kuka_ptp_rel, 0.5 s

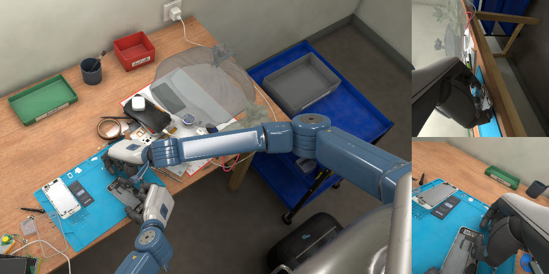R joints 52 16 -78 83 27 -53 68, 753 139 3, -4 27 -96, 98 21 2, 9, tips 24 45 155, 25 88 156, 9 62 106, -14 57 94, -30 55 85. L joints 30 48 -72 118 -7 -42 1, 639 126 19, 73 19 -66, -26 96 -1, 39, tips 19 -24 176, 21 -105 178, 9 -62 94, -14 -59 85, -30 -58 76. Torso joints 419. Camera 178 408 1323, 35 -40 -85, -59 -79 13

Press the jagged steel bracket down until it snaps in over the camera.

R: PTP_REL {A1 0.01, A2 0.18, A3 0.05, A4 0.00, A5 0.15, A6 0.13, A7 -0.17}
R: GRIP(8.5)
L: GRIP(23.5)
